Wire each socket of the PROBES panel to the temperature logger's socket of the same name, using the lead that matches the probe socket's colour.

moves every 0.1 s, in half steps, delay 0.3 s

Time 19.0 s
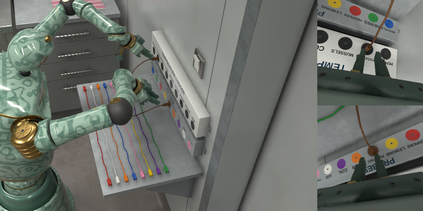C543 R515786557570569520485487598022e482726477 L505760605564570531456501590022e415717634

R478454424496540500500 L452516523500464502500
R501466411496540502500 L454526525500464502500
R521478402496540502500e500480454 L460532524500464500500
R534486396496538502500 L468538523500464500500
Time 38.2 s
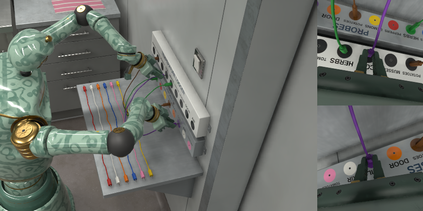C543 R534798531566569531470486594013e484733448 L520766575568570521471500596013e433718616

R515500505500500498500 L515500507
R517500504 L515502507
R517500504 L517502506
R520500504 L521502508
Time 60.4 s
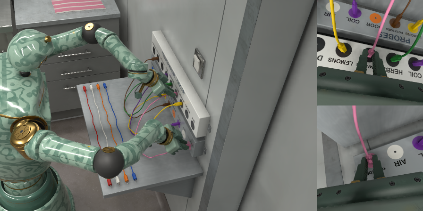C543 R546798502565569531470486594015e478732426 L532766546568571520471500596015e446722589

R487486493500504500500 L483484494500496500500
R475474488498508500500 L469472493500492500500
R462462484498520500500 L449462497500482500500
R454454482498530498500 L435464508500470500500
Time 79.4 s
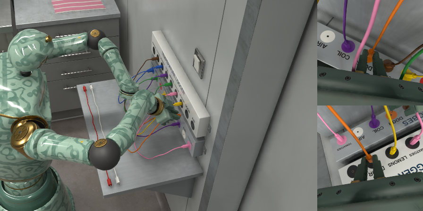C543 R535768515563567539471474592013e475722426 L526796544574567504471526592013e447737599

R508500503 L508500503
R508498503 L508498503
R508498503 L508498503
R508498503 L508498503
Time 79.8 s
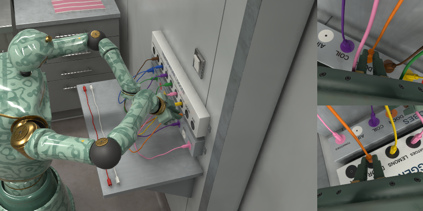C543 R537768516563567539471474592013e475722427 L528796544574567504471526592013e447738599

R508500503 L510500503
R510500503 L513500505
R513500505 L513500505
R513500505 L513500505
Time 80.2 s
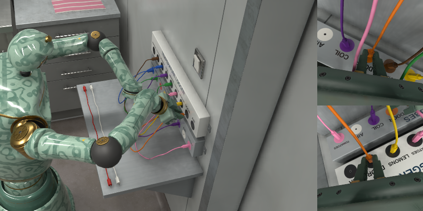C543 R539768516563567539471474592013e476722429 L530796545574567504471526592013e448739599

R513500505 L515500507
R515500505 L517502506
R517500506 L521502508
R519500506 L523502510
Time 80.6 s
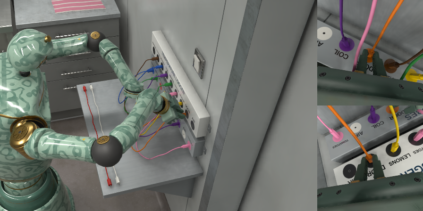C543 R540768517563567538471474592013e477722430 L531796545573568504471526592013e448739598

R519500506 L521502510
R521500506 L523502510
R523500508 L525504510
R523500508502500498500
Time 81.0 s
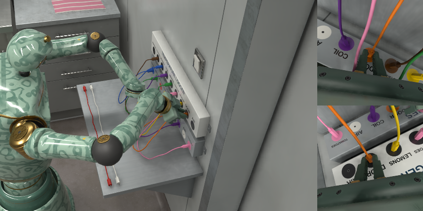C543 R542768517562568538471474592013e477723431 L532796546573568503471526592013e448740598

hold
hold
R508502503 L511502505
R496502498502500496510 L500502502502500496510
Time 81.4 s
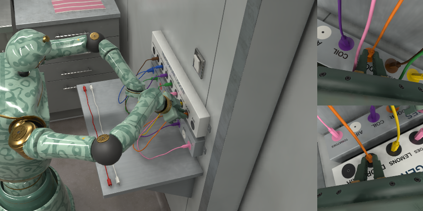C543 R542768517562569538471474592013e477723432 L532796546573568503471526592013e448740597

R494502499502500498509 L496502500502500496509
hold
hold
R496496496 L496496498500498500500
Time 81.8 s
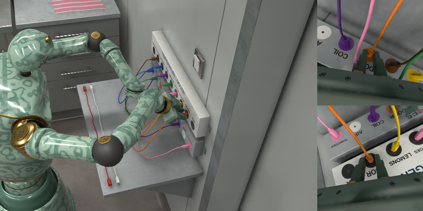C543 R542768517562568539471474592023e477723430 L532796546574568504472526592023e448739598

R487486491498504498500 L482484498500496500500
R474474484498508498500 L464466498500492500500
R460468478498520498500 L441444496502482502500
R451474471496530500500 L425430493504472502500
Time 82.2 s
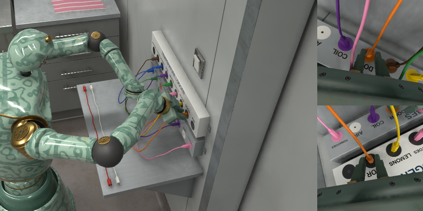C543 R541768516563567539471474592022e477723430 L531796546574567504471526592022e448739598

R449488467494536501500 L415424492504464504500
R448504465494536499500 L411426499504462504500
R450520463492538499500 L411438513504462504500
R450530463492538501500 L410454529505460506500
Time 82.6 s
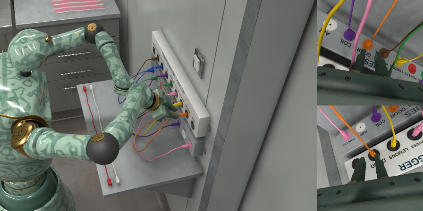C543 R533762511569568527486476596022e474717428 L519785545572567516458524587022e446728598

R448538465494538501500 L412476549505460506500e480458498
R448544463494538501500 L416496564505460506500
R450548461492538503500 L419512578505462506500
R450548463492536503500 L424518584505462506500
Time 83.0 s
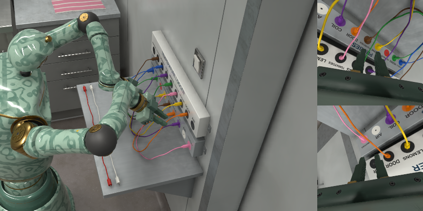C543 R522767504573568505511481597022e472712431 L500773550563568538435520573022e442713592

R448548463494536503500 L424522586505462508500
R448548461494538503500 L426524586503464508500
R450548461494538505500 L426524586503464506500e483506548
R450548463494536505500 L426524588503464506500
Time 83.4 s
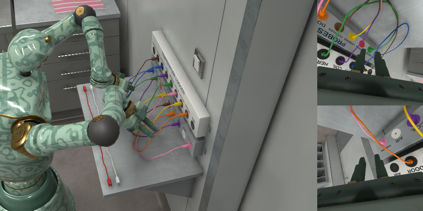C543 R512777496571569482537485592022e474709438 L484776566548568555417516553022e438708597

R450546463494536505500 L426526586503462508500
R448546461494536505500 L424528584503462508500
R450546461494538505500 L423534580501462508500
R450548463496538504500 L421542574501462508500
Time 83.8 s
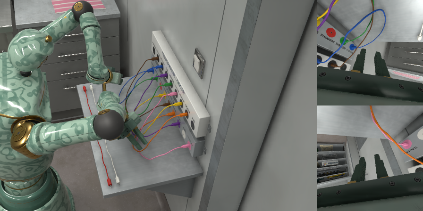C543 R501787488561569462560490579022e476711446 L469781584530569566406511531022e434709607

R450548463497536506500 L420554564501462508500
R450548461497536506500 L419562554501460506500e489554551
R452546460497536506500 L424570542501462506500
R454544464496534504500 L427574531499464506500
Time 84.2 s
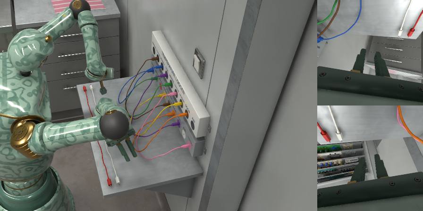C543 R491797480546569445580494560022e480717451 L454789600508569572400506504022e429712618

R463534471498528504500 L441564518499472506500
R474524478498520504500 L457548510500480504500
R485512487500510502500 L478526504500490502500
L492508501
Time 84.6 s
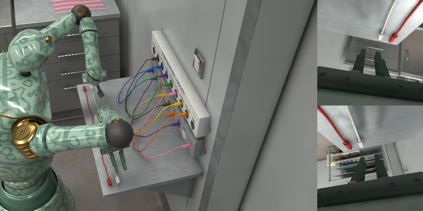C543 R481807472528569434592499539022e483726451 L438804609485570570402502478022e427724627

R498500500
hold
hold
hold
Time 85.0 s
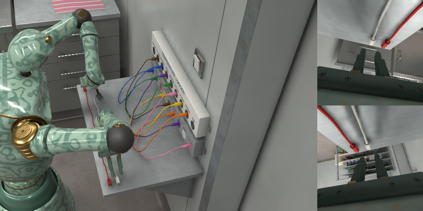C543 R478809470523570432595500532022e484730450 L434808610480569569404500472022e427730629

R500518500500502500500 L500518500500498500500
R500536502 L502536498
R502542502498502500500 L502540498500498500500
R502534502 L502532500
R498518500 L498518500
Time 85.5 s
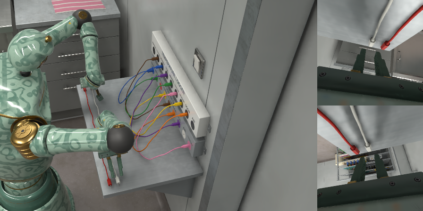C543 R478811470522570432595500531022e484731450 L434811610479569569404500471022e428731629

hold
hold
R500500500502500500478 L498500498498500500478
hold
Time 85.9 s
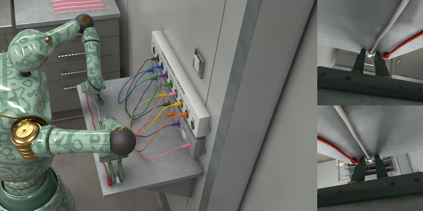C543 R478817470522569431595501531022e486737452 L435816609479569569405501470022e430737628

L500500500500500500500
hold
R500498500 L500496500
R502486502500498498500 L504478496500504498500
